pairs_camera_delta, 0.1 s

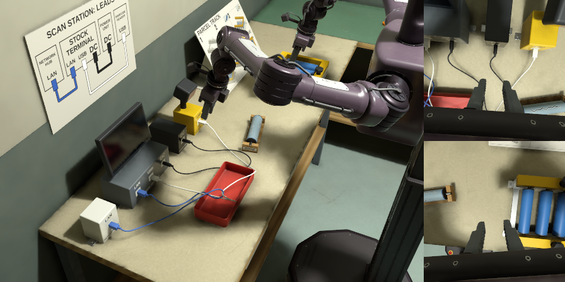R 309 -313 1665, -25 71 66, 27 -60 75, 31. L -16 -93 1419, -23 68 70, 43 -57 70, 28. Base. Camera 1015, 0 -78 -63

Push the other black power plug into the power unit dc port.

done
